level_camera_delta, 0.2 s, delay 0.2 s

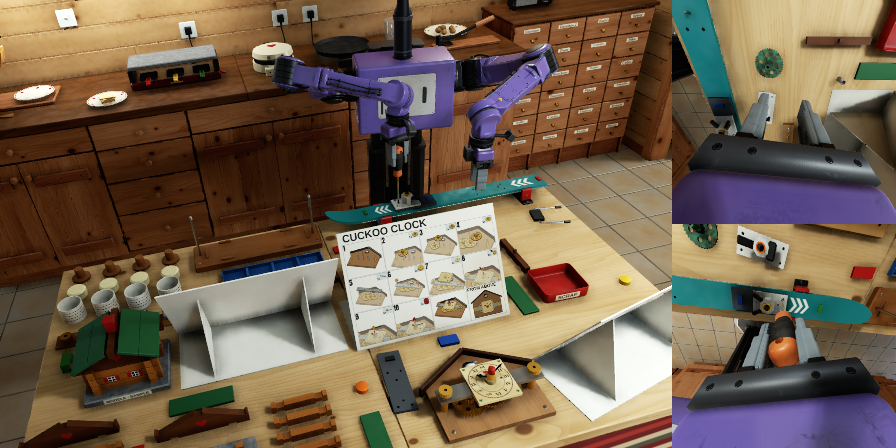R 137 841 1549, 0 100 -3, -85 -2 -53, 33. L 363 867 1436, 0 100 1, 7 1 -100, 42. Base. Camera 1078, -4 57 82, 100 6 0

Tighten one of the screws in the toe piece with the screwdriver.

R500500498500371499467 L500500500 B500500500
